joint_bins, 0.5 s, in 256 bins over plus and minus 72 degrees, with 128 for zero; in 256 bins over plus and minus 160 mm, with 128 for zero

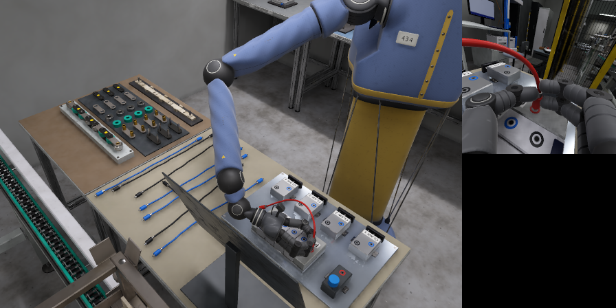R joints 44 56 -73 85 -24 49 119, 743 -212 93, 9 98 -18, 99 -7 15, 0, tips 0 -12 160, 15 9 157, -15 12 161. Torso joints 871. Base. Camera 1529 -246 1087, -73 -23 -65, -31 95 2

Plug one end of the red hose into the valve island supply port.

127 126 127 124 128 130 126 0 128 128 128 128 128 128 128 128 128 128 128 128 128
